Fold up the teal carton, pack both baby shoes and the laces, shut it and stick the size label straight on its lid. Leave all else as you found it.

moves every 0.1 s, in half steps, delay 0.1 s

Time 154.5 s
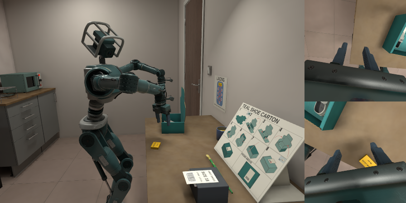C513 R514603528510599514578501437074e468529459 L526585653513599498495499400040e462513700

R456546420498442499500
R457556421498454499500
R462562429499468502500
R478542455499484502500
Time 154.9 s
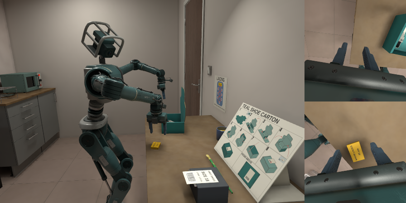C513 R505613512504598517596501470074e454533452 L526585653513599498495499400040e462513700

R491516481500494500500
hold
hold
hold
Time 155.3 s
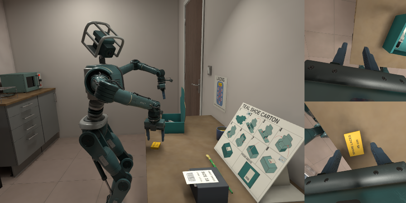C513 R503617508503598517597501475074e452533451 L526585653513599498495499400040e462513700

hold
R501524506
R500546510498498499490
R500552507
R499542504
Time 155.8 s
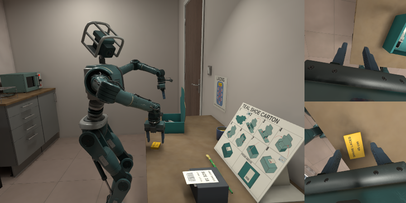C513 R503623509503599516597501476068e455535452 L526586653513599499495499400040e462513700

R500524503e515500506
hold
hold
R498500499500500500460
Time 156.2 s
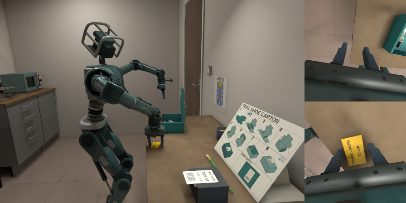C513 R503627510504599516597500476064e457535453 L526586653513599499495499400040e462513700

R498500499500500500460
R500500500500500500460
R500500500500500500460
R500500500500500500490
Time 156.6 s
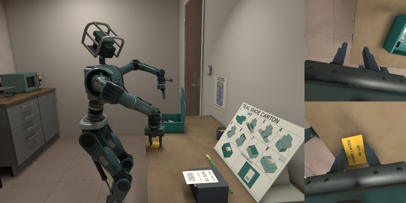C513 R503627510504599516597500476044e457535453 L526585653513599498495499400040e462513700

R500500500500500500490
R500500500500500500490
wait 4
R500462503
R502426504
R506412512
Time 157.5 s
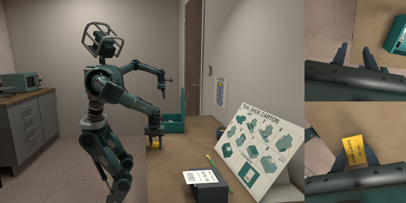C513 R503622510504599516597500476043e454534452 L526586653513599499495499400040e462513700

R511418520
R517430531500508500500
R522442542502518501500
R528458551502530501500
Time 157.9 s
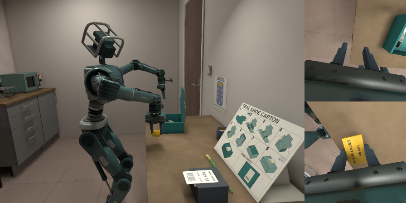C513 R506606515505599516596500472043e457530453 L526585653513599499495499400040e462513700

R533472557500540500500e559480531
R536484560500548500500
R537488562500552500500
R535492566500554500500
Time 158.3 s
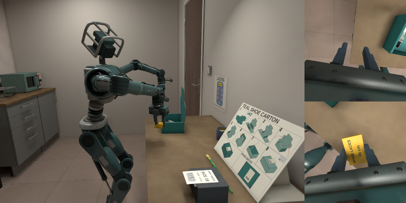C513 R513601527509599514583500445043e469527460 L526585653513599499495499400040e462513700

R536494571500554500500
R539498581501554498500
R542500593501554498500e578492587
R541504605500552500500e580496602
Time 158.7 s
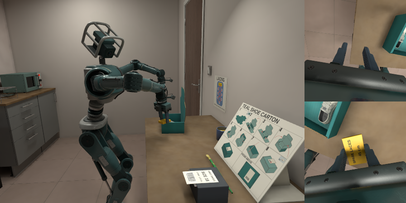C513 R521600543514599509556500417043e485526475 L526585653513599499495499400040e462513700

R540508614502550501500e573498612
R541510616503550500500
R542510617501550498500
R544508619501550498500
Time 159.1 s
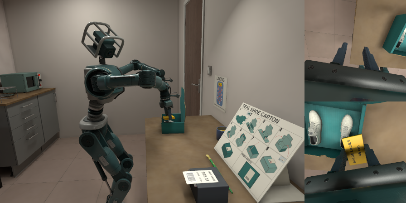C513 R530601566516599503522500402043e499527500 L526586653513599499495499400040e462513700

R538510610500546500500
R524506570500530500500
R509502526501512498500
hold
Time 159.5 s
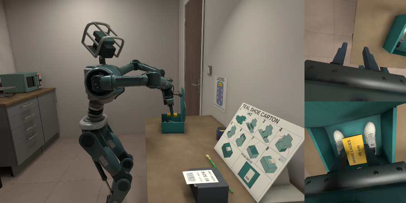C513 R536603585516599498496499400043e503530517 L526586653513599498495499400040e462513700

hold
hold
hold
R501530498e501510506
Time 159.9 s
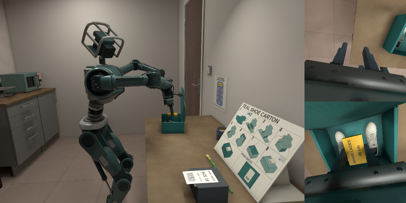C513 R536603585517599499495500400043e503530517 L526586653513599498495499400040e462513700

R500558497e500522507
R500572497
R501566498
R500562500
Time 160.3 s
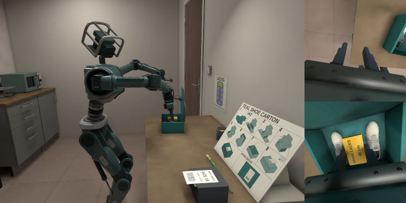C513 R537614584517599499495500400043e503536519 L526586653513599498495499400040e462513700

R500554500
R500544500
R500534500
R498520499
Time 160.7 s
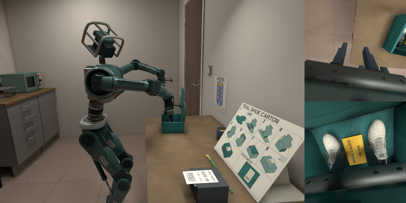C513 R537625584517599499495500400043e502542520 L526586653513599498495499400040e462513700

hold
R500500500
hold
R500500500500500500510 L502498497500504500500
R500500500500500500507 L514490483498528499500
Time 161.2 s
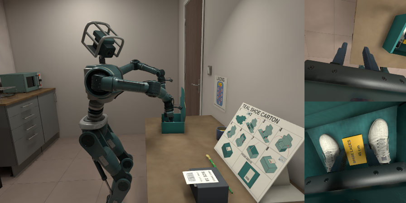C513 R537626584517599499495500400043e502543520 L526585653513599498495499400040e462513700

R500494500 L527480468497552498500
R500466500 L534474458495566497500
R500432500e506456492 L534474455495568497500
R500408497500498500500e504442483 L533474457493568495500e529502476
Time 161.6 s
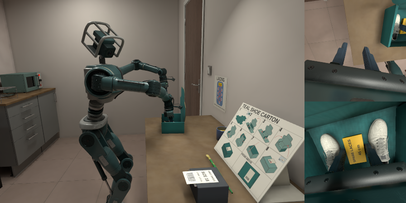C513 R536622584517599499495500400050e502539519 L532581646513599491458497409040e467513697

R496400492499492502490e500442476 L534474458493568495500e531500473
R493404478499480502500e496446461 L535472456495568497500e533500470
R491414460499468502500e490450444 L533476457495568497500e540506464
R490426442499452502500 L533474457495568497500e539508462
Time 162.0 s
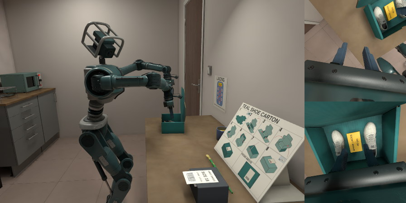C513 R535602581517599500505499400040e502527511 L539576637508598481420495440040e474514690

R487438428499440502500 L533476457495568497500e537504458
R485448421499432502500 L539482452493564495500
R487450418498430503500 L548488446493556495500
R494450425499430502500 L561500438495546497500
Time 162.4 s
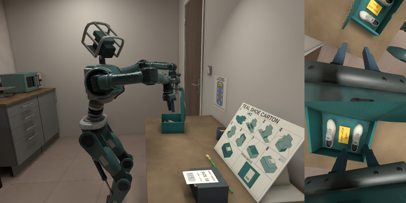C513 R532589566514599507548499412040e495522492 L547571628501597475402496483040e483516679

R504448435502428501500 L568508435496536495500
R521448446504428501500 L545510456498522496500
R534450458508430499500e482494473 L519506484
R547456472508434499500
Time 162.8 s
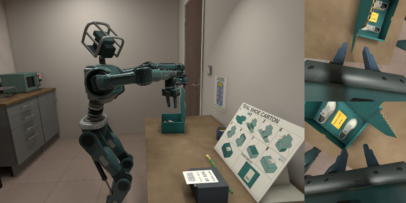C513 R535578553508599515585502447040e489521481 L557573617496596473400498505040e491520665

R561462479510436497500
R577482488508442499500
R585498494508452499500
R558504501504472498500
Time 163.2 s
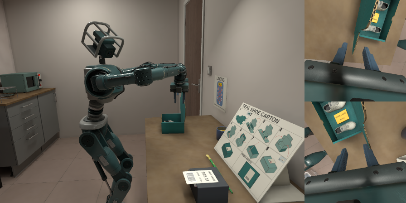C513 R548572549500597524599503487040e493523488 L557573617497596473400498505040e491519665

R523504502
L498498499
R498500499501500498500
R500500500
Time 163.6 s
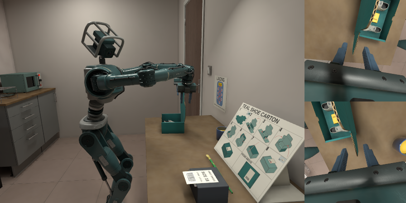C513 R553572549499597525600502496040e495524490 L557573617497596473400498505040e491519665

R500500500500500500500
R500504500498500499494 L500504500500500500494
R498524503 L496524502500502500500
R497546505500502500485e501514498 L492546501502502501483
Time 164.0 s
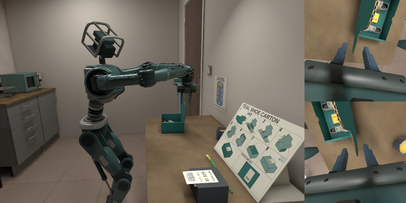C513 R553573549500597525600502496034e495525490 L557573617497596473400499505034e491520666

R499548504500502500500 L494546501502502501500
R500534500500500500474 L498534499500502500475
R498518499 L500516500
R500506500 L500508500
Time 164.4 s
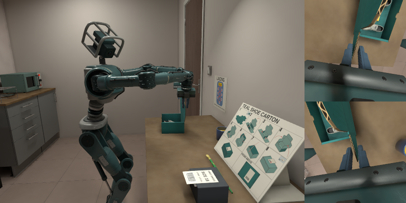C513 R553581549499597525600502495007e495527489 L556582617497596473400498507007e491524667

hold
R500500500500504500500 L497502500502496501500e500494500
R494500501500516500500 L493502500502482501500e495488511
R489500502500532500500 L488502499502466501500
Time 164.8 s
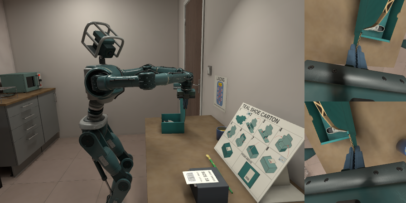C513 R553582550500597525600502493002e494527489 L556582617497596473400498504002e491523668

R482500505498548499500 L482500497503450500500
R480500508498560499500 L478500497503438500500e478472536
R478500511500570500500 L476500493502430501500e480470528
R478500514500574500500 L476500488502424501500e484466516
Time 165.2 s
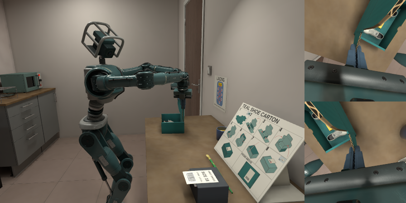C513 R549582550510597523591500458002e491525484 L552582617508596475406499467002e486518675

R477500518500576497500 L477502484501422498500e488464506
R478500521501578496500 L477502481501422498500e490460498
R480502525501578496500 L478502480500422497500
R482502526502576494500e512478528 L479502478498424496500
